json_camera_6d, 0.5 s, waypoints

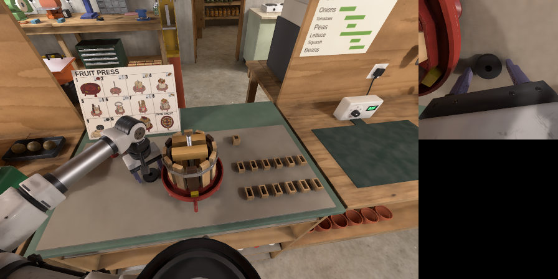R -220 126 655, 0 69 72, -79 44 -43, 75. Base. Camera 1469, 0 -70 -72
{"arm": {"position": [-0.220, 0.126, 0.655], "rotation": [0.616, 0.566, -0.548, -0.788, 0.444, -0.427], "gripper": 0.075}, "base": [0.000, 0.000, 0.000]}

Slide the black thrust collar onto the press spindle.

{"arm": {"position": [-0.221, 0.128, 0.657], "rotation": [0.616, 0.570, -0.543, -0.788, 0.439, -0.432], "gripper": 0.046}, "base": [0.000, 0.000, 0.000]}
